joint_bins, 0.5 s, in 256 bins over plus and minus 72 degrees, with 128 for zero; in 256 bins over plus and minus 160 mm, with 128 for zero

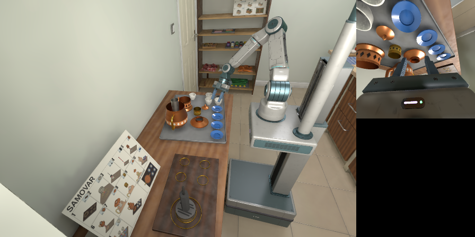R joints 90 44 57 129 -6 29 -94, 403 -155 136, 29 47 -84, -85 52 0, 48. Torso joints 564. Camera 304 965 827, 27 -75 -61, -96 -28 -8

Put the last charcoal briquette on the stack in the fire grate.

137 141 121 99 122 153 115 112 128
